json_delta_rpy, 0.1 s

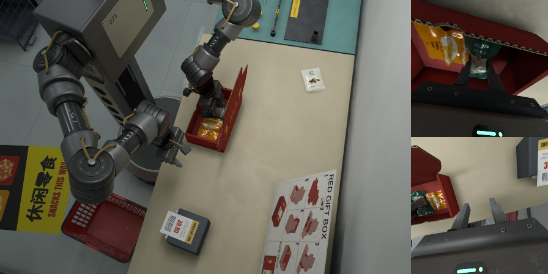R 416 -259 159, 25 4 -97, 15 -99 0, 45. L 412 13 38, 29 4 -96, -15 99 0, 37. Base. Camera 776 -540 1288, -26 31 -91, 88 47 -9

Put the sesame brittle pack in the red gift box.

{"left": {"position": {"x": 0.6, "y": 0.5, "z": -0.2}, "grip": 0.41}}
